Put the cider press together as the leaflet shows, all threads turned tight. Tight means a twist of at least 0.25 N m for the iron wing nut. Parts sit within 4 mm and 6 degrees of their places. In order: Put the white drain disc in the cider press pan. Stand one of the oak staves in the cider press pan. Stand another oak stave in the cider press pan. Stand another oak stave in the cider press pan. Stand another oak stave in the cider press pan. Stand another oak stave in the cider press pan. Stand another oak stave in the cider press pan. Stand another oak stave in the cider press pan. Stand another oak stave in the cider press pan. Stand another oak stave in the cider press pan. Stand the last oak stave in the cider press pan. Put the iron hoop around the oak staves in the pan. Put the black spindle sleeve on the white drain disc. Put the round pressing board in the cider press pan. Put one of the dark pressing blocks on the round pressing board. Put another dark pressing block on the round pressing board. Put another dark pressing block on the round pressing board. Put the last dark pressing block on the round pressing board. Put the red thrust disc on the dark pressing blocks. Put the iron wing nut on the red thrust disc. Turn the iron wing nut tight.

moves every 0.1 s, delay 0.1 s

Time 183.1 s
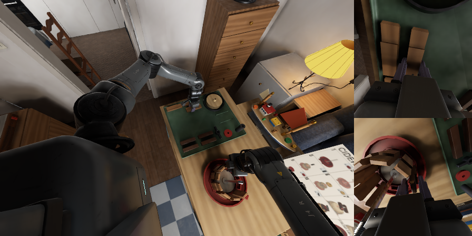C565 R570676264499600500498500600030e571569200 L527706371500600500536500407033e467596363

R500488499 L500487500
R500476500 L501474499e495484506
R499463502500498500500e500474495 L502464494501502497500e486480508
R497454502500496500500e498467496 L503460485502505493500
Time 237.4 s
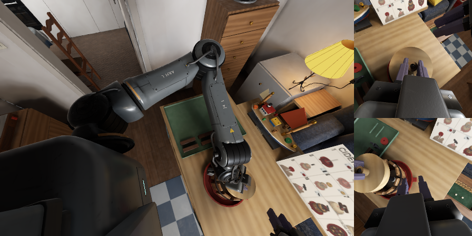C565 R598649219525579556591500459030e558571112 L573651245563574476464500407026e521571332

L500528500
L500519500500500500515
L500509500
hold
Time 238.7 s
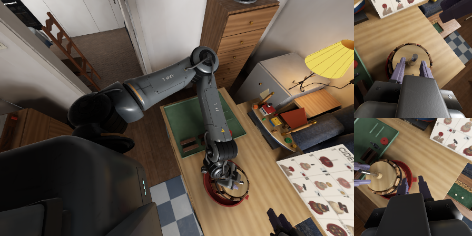C565 R598649219525579556591500459030e558571112 L567653248560575473459500409041e516568339

L487489522504523507500e470481530
L490494522505527507500e473483524
L492498523506529506500e479486517
L493500523506529506500e486486510
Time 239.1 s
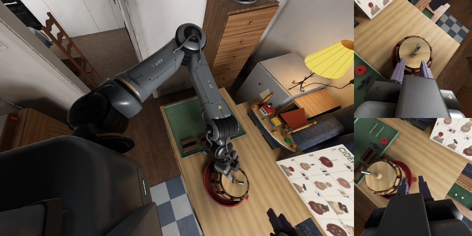C565 R598649219525579556591500459030e558570112 L561648257541582461430501429041e504561349

L494500523507529505500
L493502522508529504500
L493502522508529504500
L493504522509529503500
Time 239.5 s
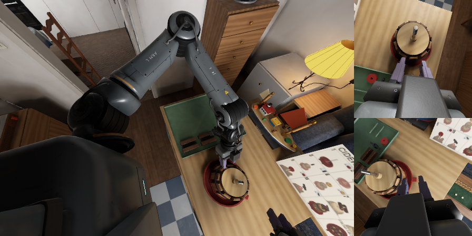C565 R598649219525579556591500459030e558571112 L558649266519588457408501461041e503557350

L494505523509529501500e510483487
L493508523509528501500e512483484
L493510523509528500500
L493513522509529498500e510496489
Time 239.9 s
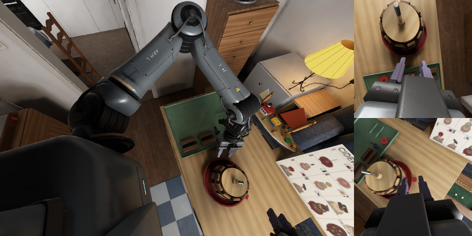C565 R598649219525579556591500459030e558571112 L555652277497594467400500508041e508549343

L494515523509529497500e510501490
L493519523509529497500e508507495
L493521523508529496500e506511498
L493524522507529495500e503516502
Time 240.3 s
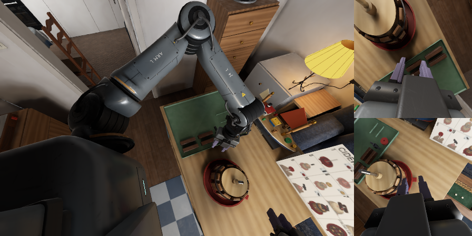C565 R598649219525579556591500459030e558571112 L552659287490598482414500550041e511552341

L494527523507529494500e502516502
L493531523506529493500e499520505
L493534522505528493500e495526510
L494541519504524493500e491538514
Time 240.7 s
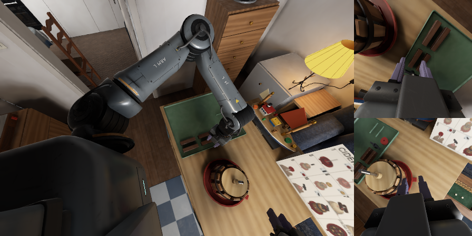C565 R598649219525579556591500459030e558571112 L549672297494600496443500582041e510561344

Re500499500 L496546514503519494500e492542510
L497541508502511497500e495537504
Re499501499 L499530503e497530501
L500516501
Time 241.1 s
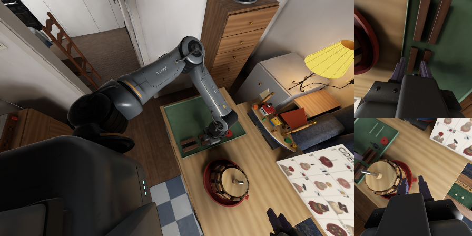C565 R598650219525579556591500459030e558571112 L547690302499600500464499593041e508578346

hold
L501499500
hold
hold
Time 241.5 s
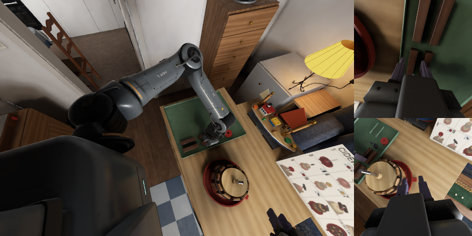C565 R598649219525579556591500459030e558571112 L547692302500600500464500593041e508578346

hold
hold
L499500500
hold
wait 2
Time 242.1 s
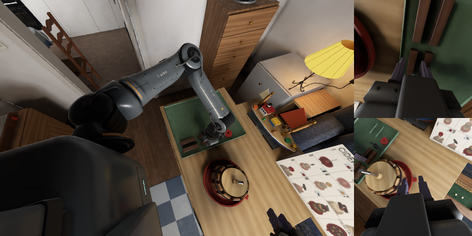C565 R598649219525579556591500459030e558571112 L547692302500600500464500593041e508578346

L500512500500501500500
L500524500
L499528499
L500523500500500499460
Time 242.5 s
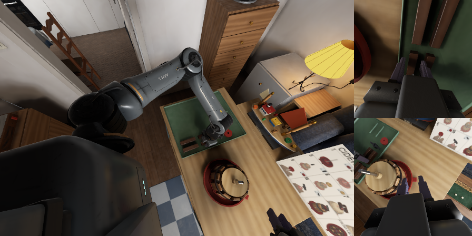C565 R598649219525579556591500459030e558571112 L546699302500600500465500594041e508581345

L500514501
hold
hold
hold
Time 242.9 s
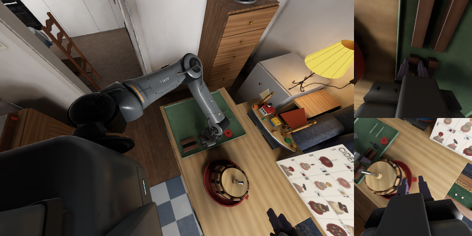C565 R598649219525579556591500459030e558571112 L546704303500600500465500594023e509586344

hold
L500497499
L500486499
L501471498
L504456492500497500500e500473505
